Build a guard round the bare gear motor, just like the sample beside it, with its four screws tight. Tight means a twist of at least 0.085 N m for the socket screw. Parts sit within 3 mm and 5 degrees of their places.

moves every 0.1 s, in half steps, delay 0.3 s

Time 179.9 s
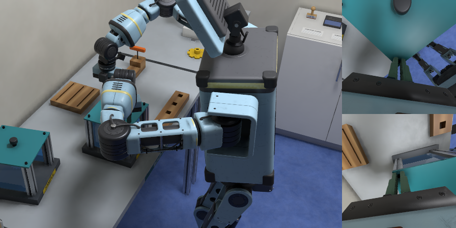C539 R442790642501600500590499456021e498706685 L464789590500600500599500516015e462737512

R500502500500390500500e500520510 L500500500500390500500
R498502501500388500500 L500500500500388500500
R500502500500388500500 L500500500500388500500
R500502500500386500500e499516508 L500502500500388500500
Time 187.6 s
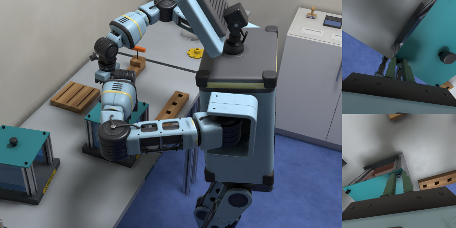C539 R442790642500600500529500596018e498714690 L464790590499600501482499598017e463738512

R501502502499388498500 L500500500500398500500e498500501
R500500500500388500500 L500500500500398500500
R500500500500388500500 L500500500500398500500
R500500500500388500500e500508503 L500500500500398500500
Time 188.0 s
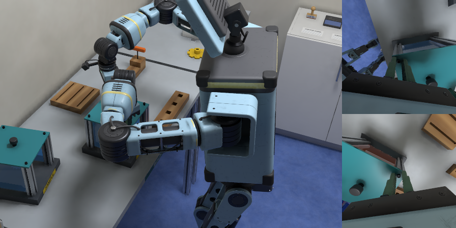C539 R442790642501600500448500585018e498717691 L464790590499600500419499559017e463739512

R499500498500392500500 L500500500500398500500
R499500498500410500500 L500500500502398499500e502500499
R500500500500440500482 L500500500502398499500
R500500500500490500500 L500500500500398500500
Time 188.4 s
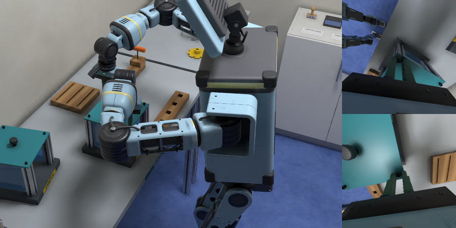C539 R442790642501600500402501519018e497719692 L464789590499600500401499486017e463740512

R500502500500536500500 L500502500499402498500
R500502500500576500500e500490497 L500502500502418499500
R500502500500600500500 L500502500502444499483
R500502500500610500500e499486496 L500500500500490500500
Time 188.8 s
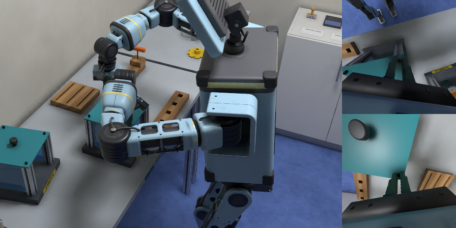C539 R442790642501600500400501507009e498720692 L464789590499600500437499422017e463741512

R498502501500612500500 L500500500500534500500e498492501
R498502501500612500500 L500500500500570500500
R500502500500614500500 L500500500500592500500
R500502500500612500500e499486496 L500500500498600501500
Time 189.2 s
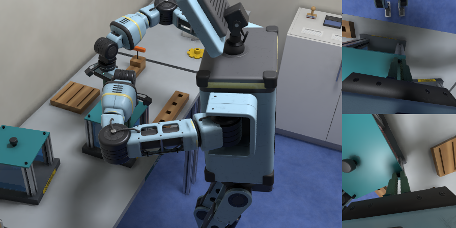C539 R442790642500600500434500575009e498717691 L464790590499600500447500415009e463741512

R500502500500612500500 L498500501498602501500
R500502503500612500500 L498500501500602500500
R498502501500612500500e501484492 L498500501500602500500e500490497
R498502501500612500500 L500500500501602502500
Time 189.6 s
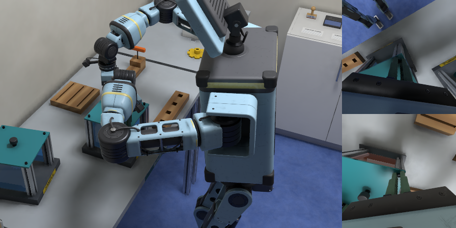C539 R442790642501600500522500598009e497715690 L464790590500600500402500480009e463740512

R500502500503612500500 L500500500501602502500
R501502502501612502500e500482490 L500500500500604500500
R500502503500612500500 L498498501498602501500
R500502503500612500500e499482488 L498498501500602503500
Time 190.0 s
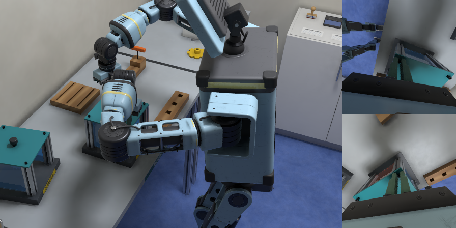C539 R442790641501600500581499558009e497712688 L464790590500600500411499545009e463739512

R500502503500610500500 L500500500501602502500
R500502503500590500500 L500500500500602500500
R500502503500564500500e499486491 L498498501500602500500e499492498
R498502501501534502500 L498498501500602500500
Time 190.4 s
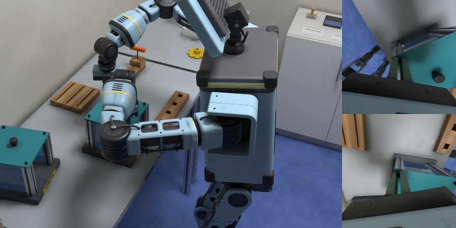C539 R442790642500600500598499480009e498708686 L464790590499600500467500594009e463738512

R500502500501512502500 L500498500501602502500
L500500500501602502500
L501500502500602500500
L500498503500602500500e500490500
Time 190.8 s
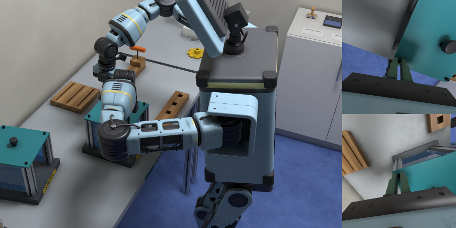C539 R442790642500600500587500451009e498706685 L464790590499600500541500591009e463737512

L498498501500600500500
L500498500500580500500
L500500500500558500500
L500500500500532500500
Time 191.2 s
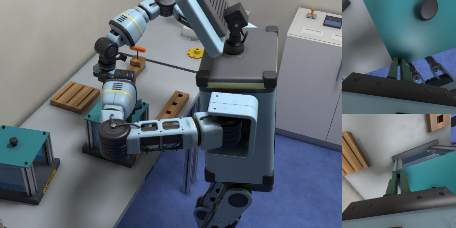C539 R442790642500600500587500451009e498706685 L464790590499600500595501531009e463736512

hold
L500498500500502500500
hold
hold
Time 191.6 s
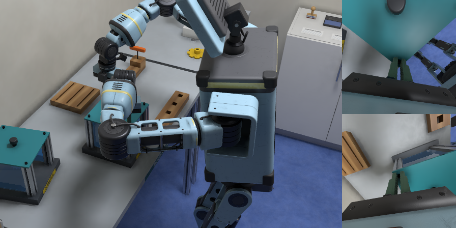C539 R442790642500600500587500451009e498706685 L464790590499600500599501512009e463737512

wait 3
L500496500
hold
hold
L500498500
hold
R500502500500500500514 L500498500500500500515
R500502500500500500508 L500498500500500500508
hold
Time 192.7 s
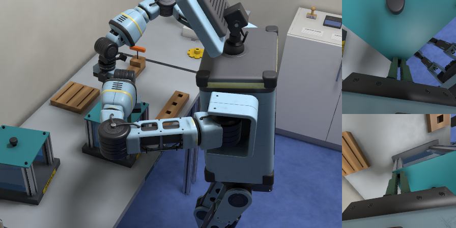C539 R442790642500600500587500451009e498706685 L464790590499600500599501512009e463736512

hold
hold
hold
R500500500500492500500 L500498500500492500500
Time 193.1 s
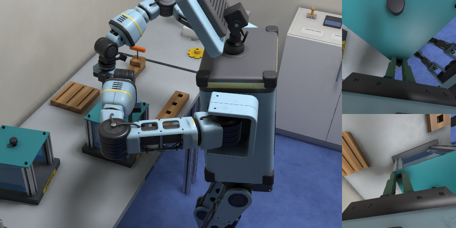C539 R442790642500600500587500451017e498706685 L464789590499600500599501512017e463736512

R500496500500480500500 L500494500500480500500
R500488500500460500500 L498486501500460500500
R503478500500434500500 L497480500500434500500
R508478501500412500500 L492480499500410500500e500484500
R516484501500398500500 L484484499500396500500
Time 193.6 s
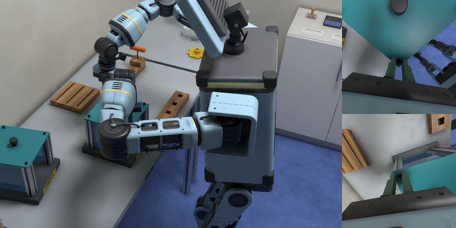C539 R442790642500600500592500460017e498706686 L464788590499600500598501522017e463736512

R521492502500394500500e511502519 L479490498500392500500
R527498503500392500500e512502521 L473498497499390498500
R528498502500390500500e513506525 L470500496499390498500
R531500503502390499500e513512525 L470502496500390500500
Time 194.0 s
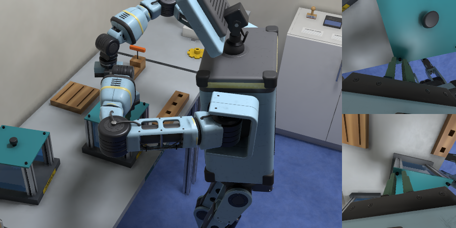C539 R444786642500600500597500526017e500707690 L461785590499600500562501578017e463734512

R530500504500392500500e513510525 L470500496500390500500
R530498504500390500500e515508524 L470498496500390500500
R531504503502390499500e513512522 L470502496499390498500
R528500502500392500500e514510520 L469500497498390501500
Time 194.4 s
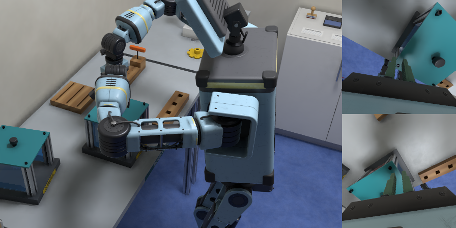C539 R450785643500600500548500588017e503709696 L455784589500600500485500599017e463734512

R530500504500392500500e514508520 L469500497500390500500
R532502504502392499500e512510521 L470504496500390500500
R530500501502390499500e513510518 L472500498500390500500
R529500499500390500500e512508516 L471498501500390500500
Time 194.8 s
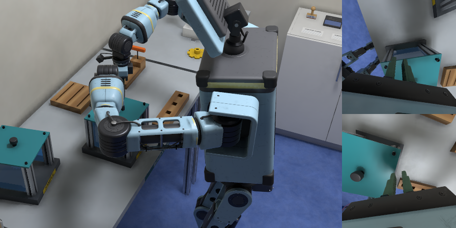C539 R457785643500600500469500595017e506711700 L449784588500600500417500556017e463734512

R525500494500392500500e508506511 L473500504500392500500
R525504490500392497500e502510506 L475504510499390498500
R520498483500392500500e500506500 L478498518500390500500
R519500479500390500500e496506498 L481500521500390500500
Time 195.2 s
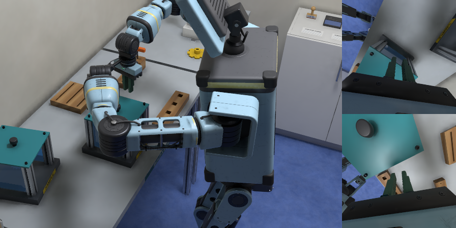C539 R463786644500600500409500542017e508713704 L442784588500600500403500478017e462734513

R520502476500390500500e491508494 L482502523500390500500
R519500475500392500500e490508493 L481500525500390500500
R517498476500392500500e491506491 L481498525498390501500
R518500477500392500500e491506491 L482500523498392501500
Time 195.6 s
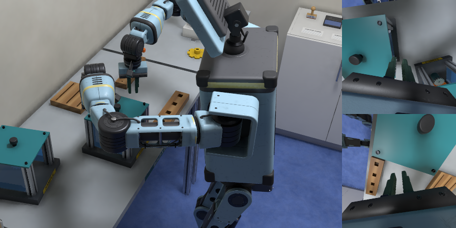C539 R468786640500600500407500463017e507715704 L438785592500600500450500414017e462734518

R517500476500392500500e491506491 L482500523500392500500
R519502475500390500500e490508490 L481500525500390500500
R517500476500392500500e490506490 L481500525501390502500
R518500477500392500500e490506490 L483502524501390502500
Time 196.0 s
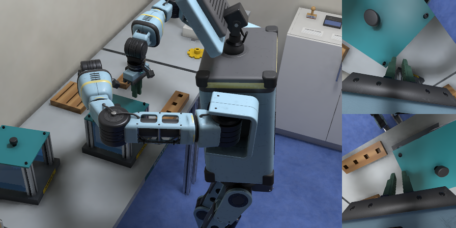C539 R472786635500600500463500407017e505716702 L434784597500600500529500404017e461734525

R518502477500394500500e490506490 L483502522500392500500
R517500478500402500500e490504490 L483498522500400500500
R515500482500420500500 L485500518500420500500
R509500489500446500500 L491500511500446500500
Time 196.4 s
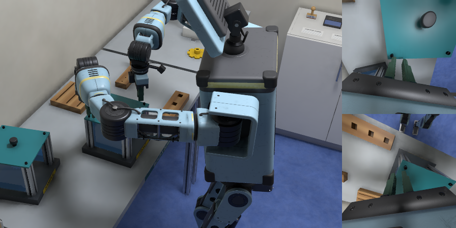C539 R476786630500600500541500409017e503717699 L430785602500600500589500455017e462734532

R503500493500472500500 L495498506498472501500
R500500497 L497500502500490503500
R500500500500498500500 L500500500501498502500
L500500500
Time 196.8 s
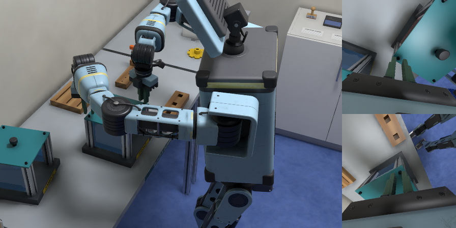C539 R478786627500600501581500441017e502718698 L427784606500600499600500506017e462734537

hold
R500502500 L500502500
R500504500 L500506500
R500508500 L500512500
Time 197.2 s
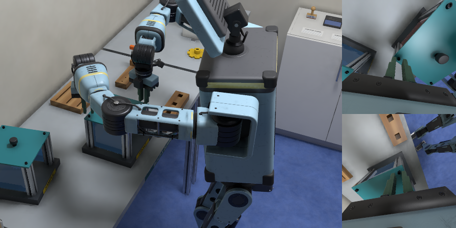C539 R478786626500600501582500443017e502718698 L427784606499600500600501508017e462734537

R502512499 L499516498
R502514499 L499516498e500500500
R501512502 L500514500
R501506502500512500483 L500508500500512500483
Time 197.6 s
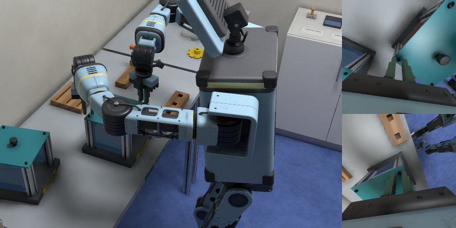C539 R478788626500600501582500443017e502719698 L427787606499600500600501508017e462735537

R500502500500534500500 L502504499499534498500
R500500500500560500500e499492498 L500500500500562500500
R500500500500588500500 L500500500500588500500
R500500500500604500500 L500500500500606500500
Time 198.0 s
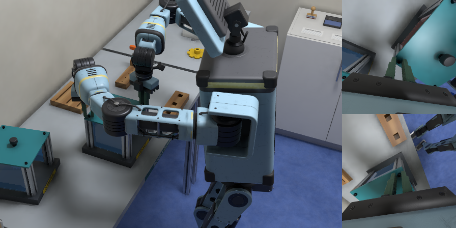C539 R479789627500600501575500434009e502720698 L427789605500600499600500497009e462735537

R500500500500608500500e500492497 L500500500500610500500e501494502
R500500500500608500500 L500500500500610500500
R499500498500608500500e500490497 L499500498500610500500
R500500500500608500500 L500500500499610498500
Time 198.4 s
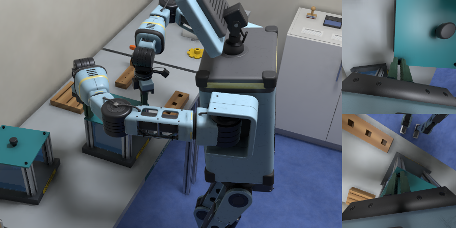C539 R479789627500600501513501401009e502718698 L427789606499600499572500431009e462735536

R500500500500608500500 L498500501500610500500
R500500500500608500500e500490497 L498500501500610500500e500496500
R500500500500610500500 L500500500500610500500
R500500500500610500500 L500500500500612500500
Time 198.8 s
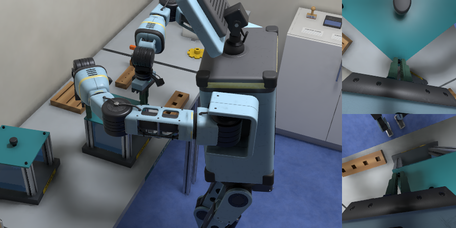C539 R479789627500600500438501422009e502717697 L427789605500600500499500400009e462735536

R499500498500608500500e499488496 L500500500500610500500
R499500498500608500500 L500500500500610500500e501494502
R500500500500608500500 L500500500500610500500
R500500500500608500500 L498500501500612500500
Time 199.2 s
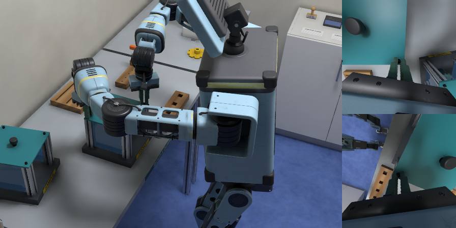C539 R479789627501600500400501492009e502715697 L427789605500600500426500433009e462735536

R500500500500610500500e499490496 L500500503500612500500
R500500500500610500500 L501500502500610500500
R500500500500608500500 L500500500500610500500e499494498
R500500500500608500500 L500500500500612500500
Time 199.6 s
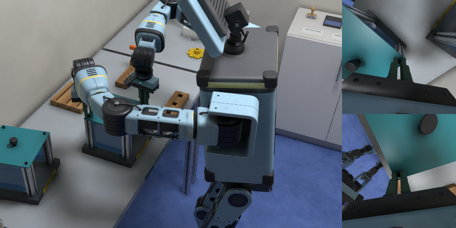C539 R479789626501600500425500566009e502713696 L427789605500600499400500509009e462735537

R500500500500608500500e500486493 L500500500500610500500
R498500501500610500500 L500500500500610500500
R500500500500610500500 L500500500500610500500
R500500500501608502500e500486493 L500500500500610500500e500496500
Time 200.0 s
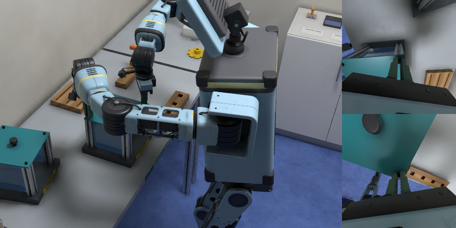C539 R479789626500600500496500600009e502710695 L427789605500600499439500579009e462734536

R500500500501608502500 L500500500500612500500
R500500500500608500500e501484492 L500500500500610500500
R498500501500608500500 L500500500500610500500
R498500501500596500500 L500500500500598500500
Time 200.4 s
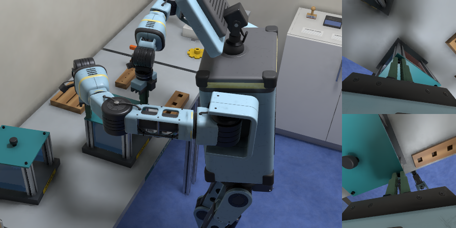C539 R479789626500600501570499572009e502708694 L427789605499600499517501599009e462734536

R500500500500576500500e501488494 L500500500500576500500e500496500
R500500500500536500515 L500500500499536498514
R500500500500486500508 L500500500500488500508
R500500500500442500500 L500500500500442500500
